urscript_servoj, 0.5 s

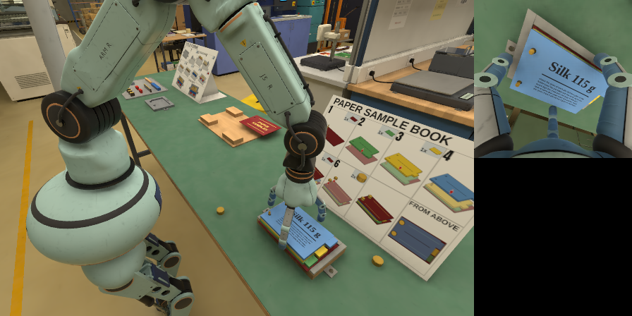R joints 42 37 104 8 36 34, 363 -333 52, 1 2 -100, 12 -99 -1, 136, tips 0 -76 147, 66 38 147, -66 38 147. Torso joints 307. Base. Camera 66 -624 527, 37 73 -58, 88 -47 -2
servoj([0.7354, 0.6405, 1.8137, 0.1429, 0.6232, 0.6019])
rq_move(11)
set_thumb([0.000, -0.076, 0.147])
set_index([0.066, 0.038, 0.147])
set_middle([-0.066, 0.038, 0.147])
set_torso([0.307])
set_base([0.000, 0.000, 0.0000])

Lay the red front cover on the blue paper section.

servoj([0.7302, 0.5984, 1.8215, 0.1357, 0.6564, 0.6155])
rq_move(0)
set_thumb([0.000, -0.079, 0.147])
set_index([0.068, 0.039, 0.147])
set_middle([-0.068, 0.040, 0.147])
